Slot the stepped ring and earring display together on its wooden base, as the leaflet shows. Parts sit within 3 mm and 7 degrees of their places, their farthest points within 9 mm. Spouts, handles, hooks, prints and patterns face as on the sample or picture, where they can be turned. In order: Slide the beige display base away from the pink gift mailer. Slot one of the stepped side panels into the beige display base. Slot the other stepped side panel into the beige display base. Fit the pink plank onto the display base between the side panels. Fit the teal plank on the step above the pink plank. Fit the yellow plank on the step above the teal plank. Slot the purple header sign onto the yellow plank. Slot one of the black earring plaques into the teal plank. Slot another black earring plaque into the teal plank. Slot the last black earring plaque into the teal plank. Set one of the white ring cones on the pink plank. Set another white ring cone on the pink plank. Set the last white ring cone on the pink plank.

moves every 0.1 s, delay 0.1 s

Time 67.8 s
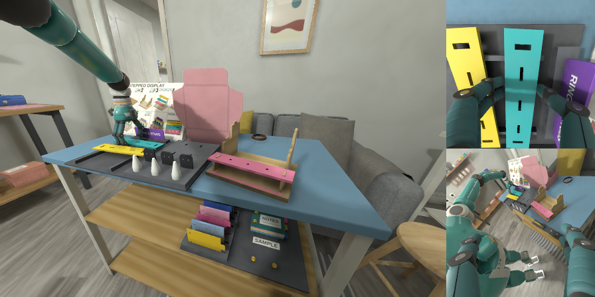C523 R566459260437555555578543546126t500425646i512574647m488574647e610478174 L405555401500600500535500594047t500533645i512468647m488468646e412465334 E546523

Lt500487497i500510498m500509498
Lt500478493i500516496m500516496
L500499500t500478493i500517496m500517496
L500492500t500478493i500518495
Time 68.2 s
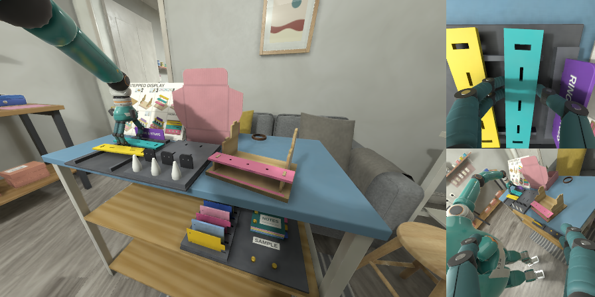C523 R566459260437555555578543546126t500425646i512574647m488574647e610478174 L405555402500600500535500594044t500531645i512469647m488470646e413465334 E546523

L502484499t500480494i500517496
L508476496
L515473493t500481495i500516496m500516496
L527477489
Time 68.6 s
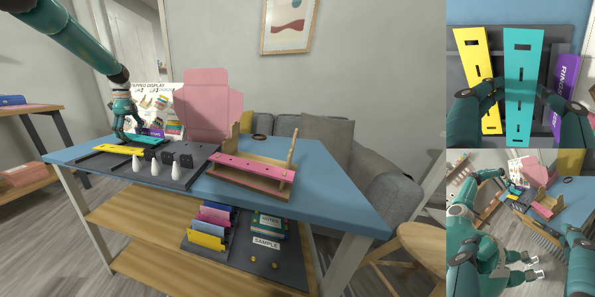C523 R566459260437555555578543546126t500425646i512574647m488574647e610478174 L408547400500600500535500594044t500531645i512470647m488470646e410460332 E546523

L539484484500501500500m500515496
L547488481500502499500i500515496
L550489480500503499500t500482495
L551489479
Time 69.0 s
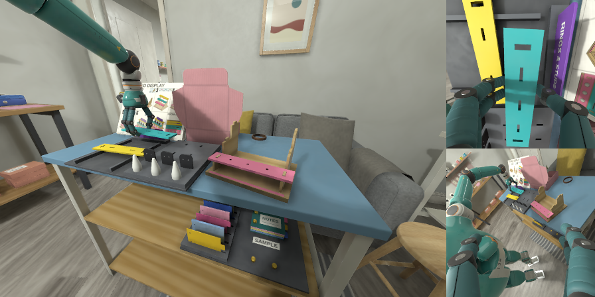C523 R566459260437555555578543546126t500425646i512574647m488574647e610478174 L425540394500600501537499593044t500531645i512470646m488470646e405452328 E546523

L551489479499502500500
L551489479499503500500
L551490480500503500500e510495504
L551489480500502500500e513494506
